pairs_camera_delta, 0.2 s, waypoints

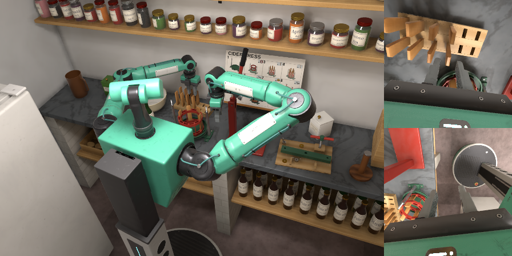R 120 -54 1500, 11 74 67, -21 67 -71, 42. L 3 -213 1998, 12 73 68, 86 26 -43, 31. Base. Camera 1341, -11 -73 -67

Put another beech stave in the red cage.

R: position x=+0 y=+0 z=+0 | L: position x=+2 y=+11 z=+10 | base forward=+0 left=+0 turn_left=+0.0
